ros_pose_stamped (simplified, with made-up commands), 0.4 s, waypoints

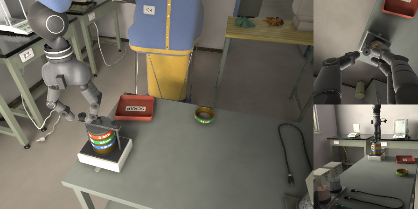R 901 -60 175, 0 0 -100, -30 95 0, 31, tips 0 -28 177, 15 26 178, -15 26 178. Base. Camera 1289 267 580, -75 -19 -63, -24 97 -1
pose: {position: {x: 0.9010, y: -0.0600, z: 0.1746}, orientation: {x: 0.153, y: -0.988, z: -0.001, w: 0.000}}
gripper: {position: 0.0312}
thumb: {thumb_x: 0.0000, thumb_y: -0.0279, thumb_z: 0.1767}
index: {index_x: 0.0152, index_y: 0.0261, index_z: 0.1780}
middle: {middle_x: -0.0152, middle_y: 0.0256, middle_z: 0.1777}
base: {forward: 0.0000, left: 0.0000, turn_left: 0.000}

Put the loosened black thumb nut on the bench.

pose: {position: {x: 0.8998, y: -0.0658, z: 0.1730}, orientation: {x: -0.206, y: -0.979, z: -0.002, w: 0.000}}
gripper: {position: 0.0184}
thumb: {thumb_x: 0.0000, thumb_y: -0.0199, thumb_z: 0.1768}
index: {index_x: 0.0152, index_y: 0.0186, index_z: 0.1781}
middle: {middle_x: -0.0152, middle_y: 0.0188, middle_z: 0.1778}
base: {forward: 0.0001, left: 0.0000, turn_left: 0.000}
